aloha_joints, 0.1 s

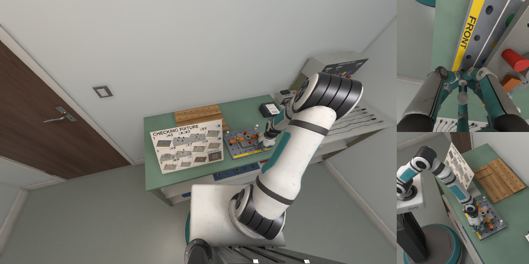R joints 30 37 117 -16 17 6, 485 -264 53, 10 -15 -98, 93 -34 15, 11, tips 0 -14 145, 13 -4 144, 8 11 144, -8 11 144, -13 -4 144. Torso joints 774. Base. Camera 15 186 861, 59 0 -81, 0 -100 0
[0.515, 0.654, 2.037, -0.287, 0.293, 0.108, 0.07, 0.000, -0.014, 0.145, 0.013, -0.004, 0.144, 0.008, 0.011, 0.144, -0.008, 0.011, 0.144, -0.013, -0.004, 0.144, 0.774, 0.000, 0.000, 0.000]

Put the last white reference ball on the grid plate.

[0.521, 0.669, 2.028, -0.248, 0.290, 0.063, 0.06, 0.000, 0.008, 0.130, -0.016, 0.006, 0.120, -0.009, -0.013, 0.121, 0.009, -0.014, 0.122, 0.016, 0.005, 0.121, 0.774, 0.000, 0.000, 0.000]
